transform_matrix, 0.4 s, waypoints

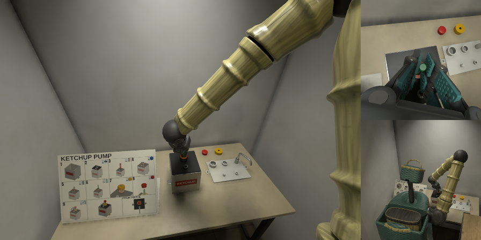R 631 -105 227, 49 -24 -84, -44 -90 -1, 10. Camera 140 -14 695, 85 -13 -51, -15 -99 0
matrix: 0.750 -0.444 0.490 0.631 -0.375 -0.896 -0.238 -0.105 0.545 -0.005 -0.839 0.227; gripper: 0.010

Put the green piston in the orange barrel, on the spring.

matrix: 0.750 -0.443 0.491 0.631 -0.375 -0.896 -0.237 -0.104 0.545 -0.006 -0.838 0.208; gripper: 0.000
